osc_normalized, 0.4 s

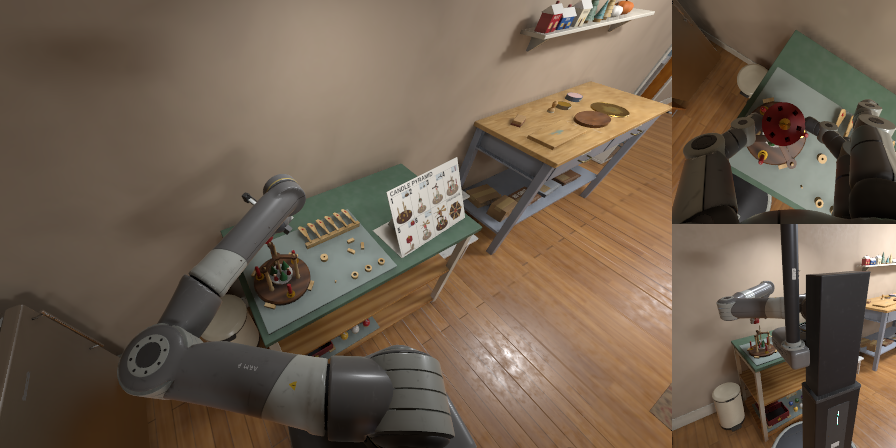R 649 145 277, 44 27 -86, 62 -78 7, 53, tips 0 -40 176, 30 103 173, 0 36 178, -30 96 176. Base. Camera 14 129 954, 64 -24 -73, -35 -94 0

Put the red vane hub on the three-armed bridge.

[-0.153, -0.111, -0.016, 0.005, 0.002, -0.329, 0.50, 0.000, 0.000, 0.000, 0.000, 0.000, 0.000, 0.000, 0.000, 0.000, 0.000, 0.000, 0.000, 0.000, 0.000, 0.000]
